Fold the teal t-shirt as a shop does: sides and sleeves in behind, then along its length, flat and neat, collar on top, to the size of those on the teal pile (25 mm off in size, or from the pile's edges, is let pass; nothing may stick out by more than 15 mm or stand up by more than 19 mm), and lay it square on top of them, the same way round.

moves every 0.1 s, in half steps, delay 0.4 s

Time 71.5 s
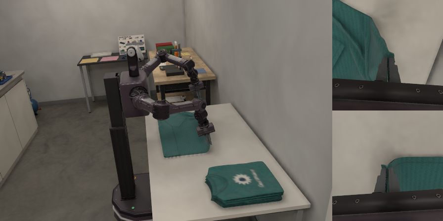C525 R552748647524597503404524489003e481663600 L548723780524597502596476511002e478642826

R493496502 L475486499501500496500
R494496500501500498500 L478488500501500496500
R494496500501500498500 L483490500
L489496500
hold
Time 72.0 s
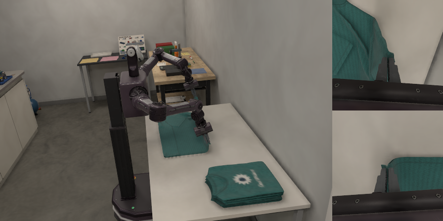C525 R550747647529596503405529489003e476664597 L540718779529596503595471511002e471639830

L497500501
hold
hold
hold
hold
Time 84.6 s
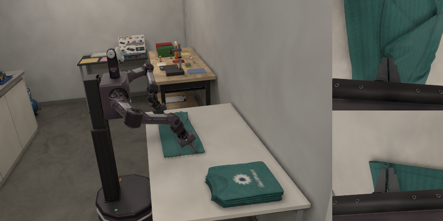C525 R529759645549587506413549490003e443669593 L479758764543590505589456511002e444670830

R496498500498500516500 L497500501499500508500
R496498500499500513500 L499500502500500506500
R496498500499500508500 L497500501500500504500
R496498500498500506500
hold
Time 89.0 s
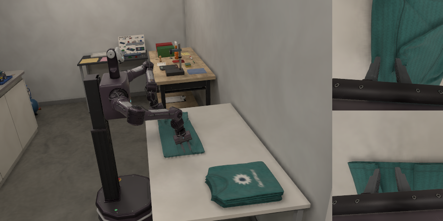C525 R516758643526597503404526489030e446666594 L469756763530595503595470511030e445665830

R496472500 L493476506499500502500e486484507
R496474500 L496478505499500502500e490482504
R496478500 L497482503499500502500e494480500
R497484501 L497488503e494482500
R497490501 L497490503e497486497
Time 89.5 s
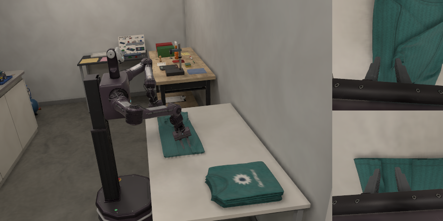C525 R515751643526597503404526489030e444665593 L468751764528596503595472511030e443658830

R497494501 Le499490497
R497496501 L497498501499500502500
hold
hold
R504500510499492502497 L513498510502506501500
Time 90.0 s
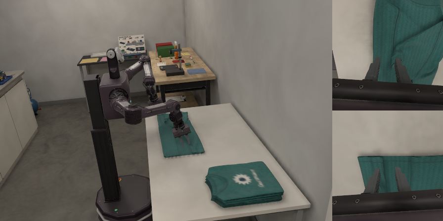C525 R515746643526597503404526489030e443664593 L468746765526596503596474511030e440653831

R512500520499484504496 L529498520503512503495
R516500524496478505500 L540500529502516507500
R518500526495472507497 L545502533501520509492
R519500529494468509500 L549500534501520509500
R519500529494468509500 L551498533501520509500
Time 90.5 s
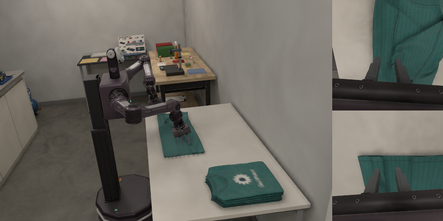C525 R515746644525597503404525487030e444663594 L469745766525597503596475509030e440653831

R519500527494470509500 L551498533501522509497
R521500528494470509495 L551500535502522507494e511492489
R520500530495468507500 L551500535503522508500e515490489
R519500529495468507500e541484544 L553498534503522510497e524494484
R519500527495470507500 L551498535503522510500e527496481
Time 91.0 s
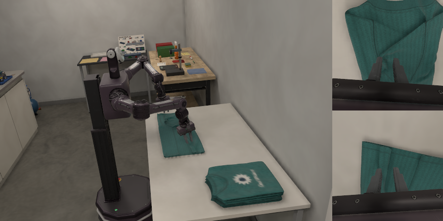C525 R521746651517598505410518461023e455661600 L482746774517598500598483492022e435655835

R521498528495470507495 L551498535502522507497e528496479
R519502527494470509500 L551500535502522507500e532496474
R519502527494468509500 L551502533501522509500e539498468
R518508526495468507500 L549508533502522507500e539500466
R516516526496470505500 L548514530502522505500
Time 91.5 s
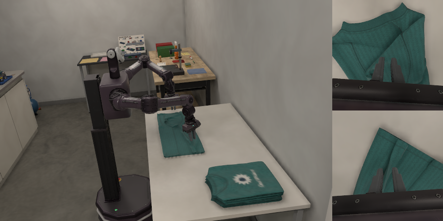C525 R527747659508600504424509435018e466657611 L497746784508600499595492471013e439653832

R513524527499472504500 L545522527501524503500
R512528524500474500500 L541530523502526501503
R508532518501482498500 L529534518501520498500
R504532512501488498500 L521534513501512498500
R502530507 L512530507501506498500
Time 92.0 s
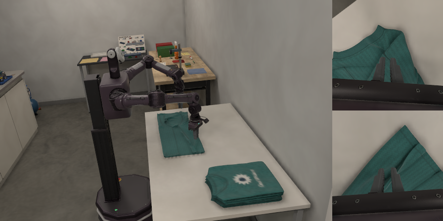C525 R532749665501600500444501417013e475656625 L510747792501600499588499453010e448652824

R499526504500498500500 L506524502501502498496
R497516501 L499514502
hold
R498498499500500500497
L496498499
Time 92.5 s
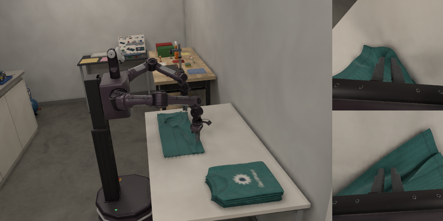C525 R535758671500600500460500408013e478660631 L520757797500600500578500438013e454657819

hold
hold
hold
R496498500
hold
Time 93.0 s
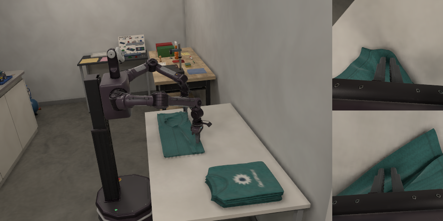C525 R535760671500600500460500408013e479661632 L520759797500600500578500438008e454658819

hold
hold
R498498499
L498500499
R498506499 L498506499
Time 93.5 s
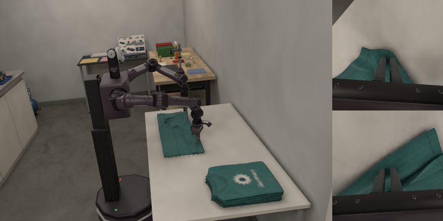C525 R535760671500600500460500408010e479661631 L520759797500600500578500438008e454658819

R498514499 L497512501
R498516499
R498514499 L496504499
R496510499 L496498499
R496506499
L498498499
hold
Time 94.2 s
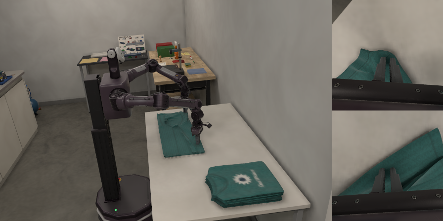C525 R535763671499600500460500408010e479663632 L520761798500600500578500438008e455659819

L498502499
hold
L498500499
hold
L498500499
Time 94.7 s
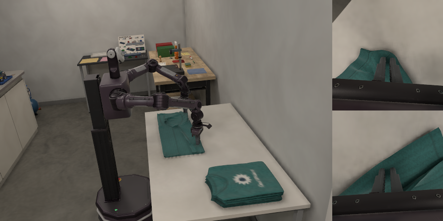C525 R535764671500600500460500408010e479663632 L520761797500600500578500438008e455659819

L498500499
L498500499
L498500499
L499500502
L502500505
L502500507
L502500507
L501500509
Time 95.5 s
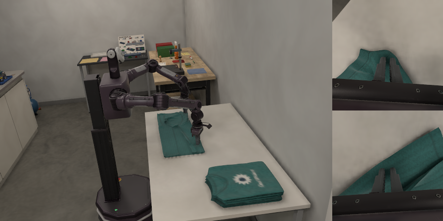C525 R535764671500600500460500408010e479663632 L520762798500600500578500438008e455659818

L502500507
R496502499 L502500507
L502500507
R496504499 L502500507
L502500507
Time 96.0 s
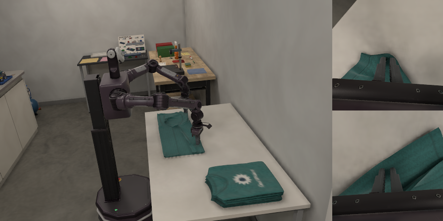C525 R535764671500600500460500408010e479663632 L521762800500600500578500438008e455660818

L502500507
L502500507
L502500507
L502500507
hold
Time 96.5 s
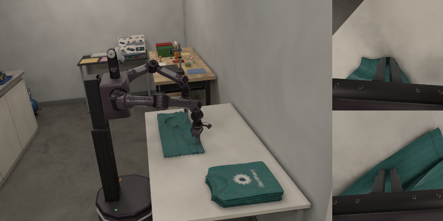C525 R535764671500600500460500408010e479663632 L522763802500600500578500438008e455660818

hold
hold
L498492499
L497486497
R496504499 L496482494e503506497
L496482494e503510499
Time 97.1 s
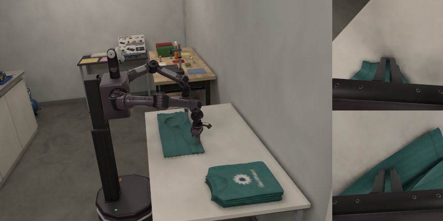C525 R535764671500600500460500408010e479663632 L522763804500600500578500438008e456661818

L495484491
L493488486
L492492482
L490496481499500502500
L490502483
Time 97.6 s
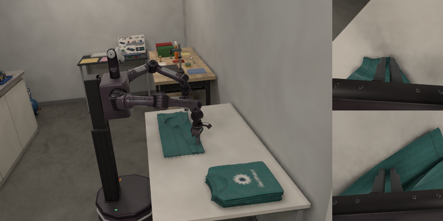C525 R535764671500600500460500408010e479663632 L522760803500600500578500438008e455661819

L491506484
L494508489
L497510492
L497510497
L498508499
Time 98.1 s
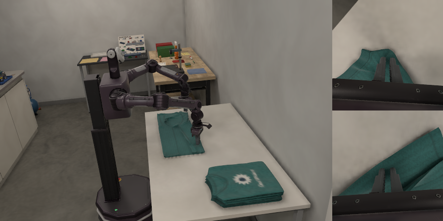C525 R535764671500600500460500408010e479663632 L520759798500600500578500438008e454660819

L498510499
L498510499
L498508499
L498506499
L498504499
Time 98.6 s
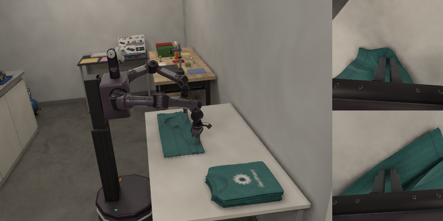C525 R535764671500600500460500408010e479663632 L520762797500600500578500438008e455661819

L498504499
hold
hold
hold
L497504501
hold
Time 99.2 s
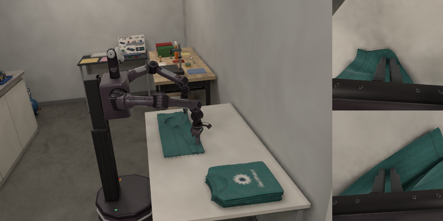C525 R535764671500600500460500408010e479663632 L520764797500600500578500438008e455663819

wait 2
L499504502
L499504504
L500504506
L501504509
L501504509
L501504509
L500504511
L500504511
L500504511
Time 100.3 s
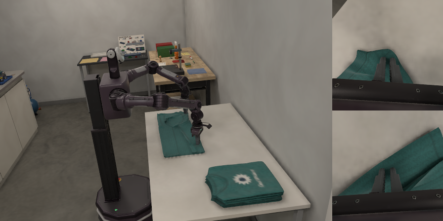C525 R535764671500600500460500408010e479663632 L520764798500600499578500438008e455663819

L500504511
L500504511
L500504511
L500504511
L498504510
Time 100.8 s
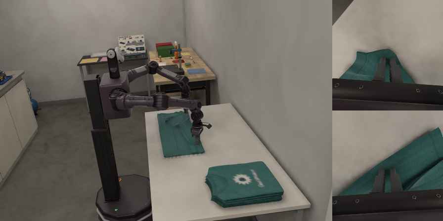C525 R535764671500600500460500408010e479663632 L521764800500600499578500438008e456663819

L499504508
L499504508
L499504508
hold
hold
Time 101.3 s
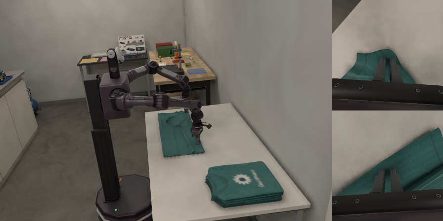C525 R535764671500600500460500408010e479663632 L522764802500600499578500438008e456663818

hold
L497502503
R496496499e504496506 L497494503e505492493
R496478499e504480506 L497478503e505476493
R498460499e503464508 L497460501e505462493
R496448499e502458505 L496446499e504458495
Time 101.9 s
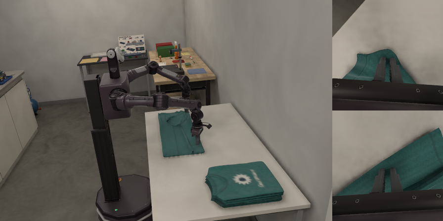C525 R535764671500600500460500408010e479663632 L522763803500600499578500438008e456663818

R496446500e502456505 L496444499e504458495
R498450499e503458508 L497452501e505458493
R498462499e504466510 L497462501e507466492
R498472499e504470510 L498472499e509470493
R497484501e503480508 L498484499e511482489
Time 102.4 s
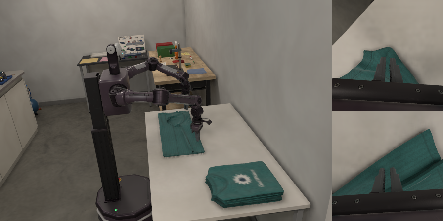C525 R535755671500600500460500408010e479656632 L522754803500600500578500438008e455655819

hold
hold
hold
hold
R496498500498500499503 L488498480501504498500
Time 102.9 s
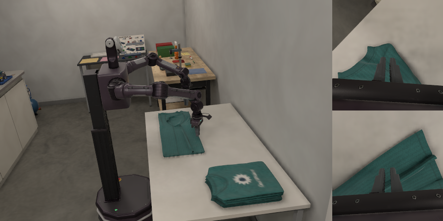C525 R535747671500600500461500408010e479646632 L522747803499600500578500438008e456645818

R493498502498498499504 L478498457501510498503
R490496503500496500500 L471496437500516500500
R490496503500494500503 L465496421500520500505
R490498504501494498500 L462498416500522500500
R490498504501494498500 L462498416500522500500
R490496504500496500500 L462498416500522500500
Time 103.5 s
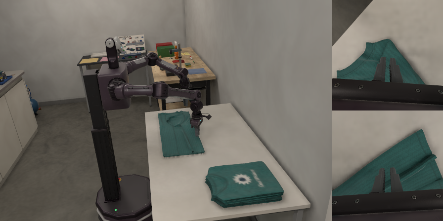C525 R535747672500600499461499408013e479646632 L520747799500600500576500435008e455645819

R489496506500496500504 L461498414500522500504e520492471
R489496506500494500500 L462498416499520502500
R490496504500494500500 L462496416499522502500
R490498504500494500500 L462496416500522500500
R489498506500494500503 L462498416500522500504
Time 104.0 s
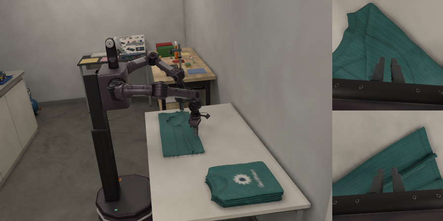C525 R533746673500600500466500406016e479645631 L511746776500600500561500421013e457644817

R487496506500496500500 L462498416500522500500
R488496504500496500500 L462498416500522500500
R490496504500494500500 L462496416498520499500
R489496506500494500504 L462496416498520499505e522498440
R488498508500494500500 L463498419500522500500
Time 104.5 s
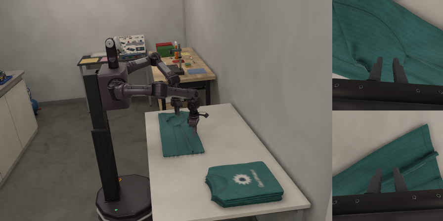C525 R530746674500600500471500404023e478645630 L501746753500600500544500410021e463643807

R489498506500496500500 L463498419500522500500
R489496506500496500500 L462498416500522500500
R489496506500494500503 L462496416498522499504
R489496506500494500500 L462496418498520499500
R491496507500494500500 L463498419500520500500
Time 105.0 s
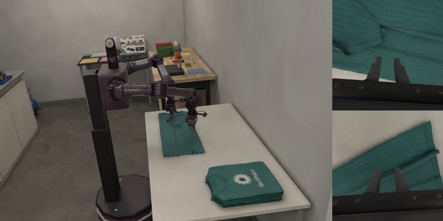C525 R528746676500600500476500403027e478644630 L491745730500600500524500403026e469643792

R490496509500494500500 L463498419500522500500
R488496508500496500503 L463498419500522500503
R489496506500496500500 L466498428500520500500
R491496505500496500500 L470496441498516499500
L478496457498512499500
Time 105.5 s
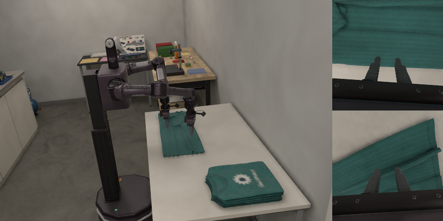C525 R526745677500600500481500402030e478644629 L482745706500600500504500400030e472645773

R496498505498498499500 L486498471500508500500
R496498505 L491500486
hold
L497498501498500499500
hold
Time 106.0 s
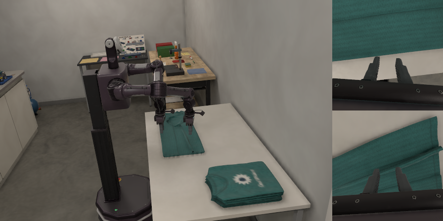C525 R524745678500600500484500401033e478643629 L474745688500600500487500401033e470646756

R498498499
R500502489500498500500
R504506480
R507510473500496500500
R509512467500494500500
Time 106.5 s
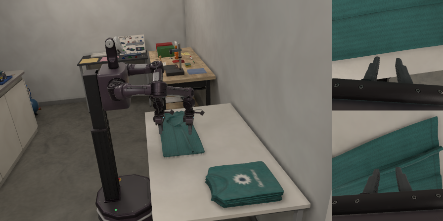C525 R523745679500600499485499401033e478643630 L473745686500600500486500401033e470646754

R508512464500494500500
R508512464500494500500
R510512465
R510512463500496500500
R508512462500494500500
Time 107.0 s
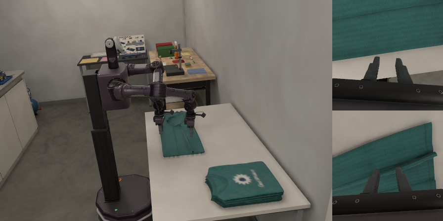C525 R525747673500600500488500401033e477644627 L473745686500600500486500401033e470646754

R510512463501494498500
R510514465501494498500
R507516466498494499500
R503520471e500522496
R499524476
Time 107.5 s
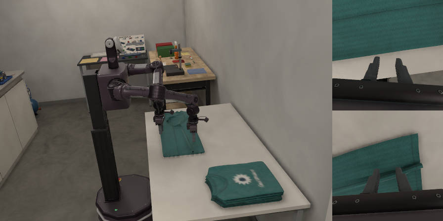C525 R529751662500600500493500400033e475646624 L473745686500600500486500401033e470646754

R491528479
R487526484
R477518489
R469512492
R462506493
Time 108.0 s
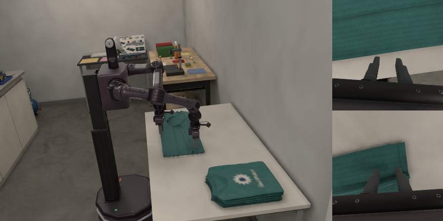C525 R530757653500600500497500400033e474649621 L473745686500600500486500401033e470646754

R457502496
R458498498
R461494500
R470486501
R477478504
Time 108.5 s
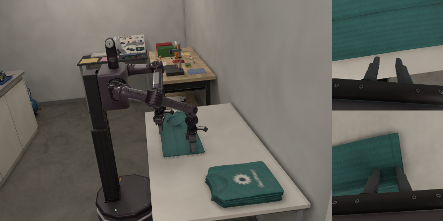C525 R524762650500600499497499400033e471651616 L473745686500600500486500401033e470646754

R487472510
R494470515
R501472524
R505476530500502500500
R508480535500506500500e520490525
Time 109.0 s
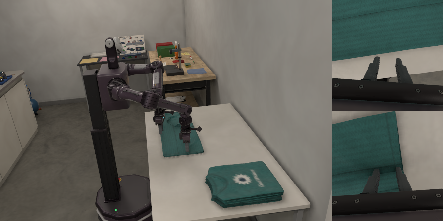C525 R515759649501600499497500400033e466650610 L473745686500600500486500401033e470646754

R510482539500506500500
R512484539500506500500
R512486539500506500500
R512484539500504500500
R510484539500504500500
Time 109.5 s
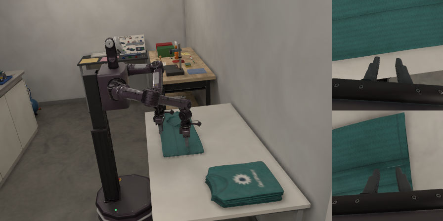C525 R516753656500600500495500400033e468647613 L473745686500600500486500401033e470646754

R511484537500506500500
R511486537500506500500
R510488534500504500500
R508490529500504500500
R506490524
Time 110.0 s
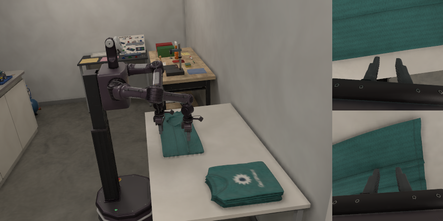C525 R520749666500600500490500401033e473646620 L473745686500600500486500401033e470646754

R502492518500502500500
R500494511
hold
hold
hold
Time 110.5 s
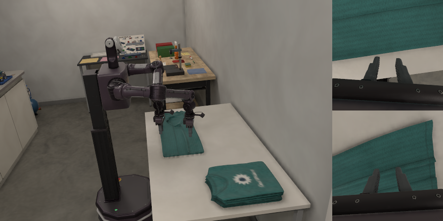C525 R523746674500600500486500401033e476646626 L473745686500600500486500401033e470646754

B500498501
B499491505
B498481511
B497472516
B496464520
R498500495 L499500497 B495457524
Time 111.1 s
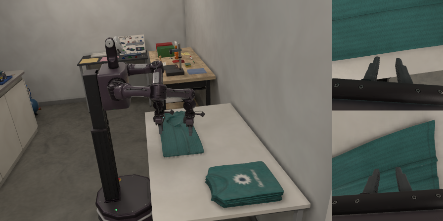C525 R524746676500600500485500401033e477646627 L473745686500600500486500401033e470646753

B494451527
B494447529
B495445531
B495445531
B495447530
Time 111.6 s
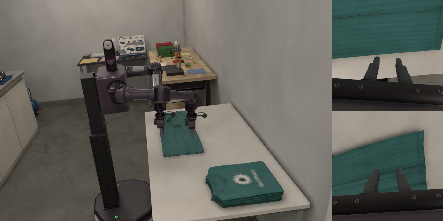C525 R527746667500600500493500400033e483646616 L475745673500600500493500400033e467646742

B495450528
B495455525
B495461522
B496469518
B498478512
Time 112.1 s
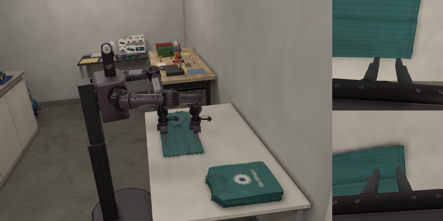C525 R533746653500600500504500400033e495646598 L481745654500600500505500400033e465646722

B499488507
hold
hold
hold
hold
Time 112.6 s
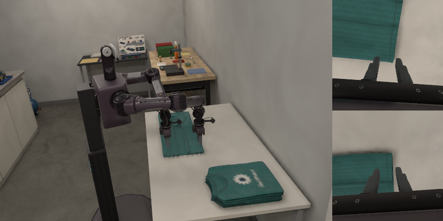C525 R537746646500600500511500401033e504646588 L485745643500600500512500401033e464646709

hold
hold
hold
L497498503
hold
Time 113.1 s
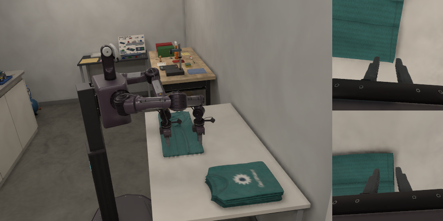C525 R537746646500600500512500401033e504646587 L485745643500600500512500401033e464646708

hold
L499500525
L501500552500498500500
L504500571500496500500
L505500579500496500497
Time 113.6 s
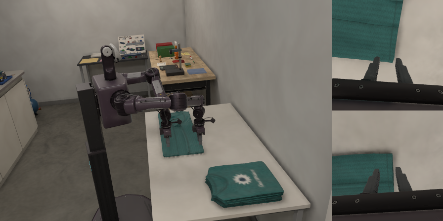C525 R537746646500600500511500401033e504646587 L485745643500600500512500401033e464646708

L504500583500496500500
L505500586500496500495
L504500588
L503500589500496500500
L503500589
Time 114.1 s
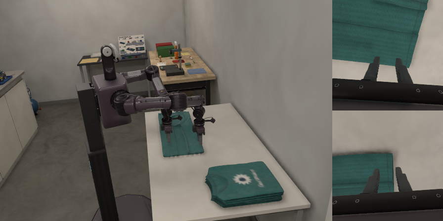C525 R537746646500600500511500401033e504646587 L486745659500600500514500401033e463645720

L506502588500496500497e472490555
L506502588e469486552
L504500588500496500500
L503500589500496500500
L505500590500496500497
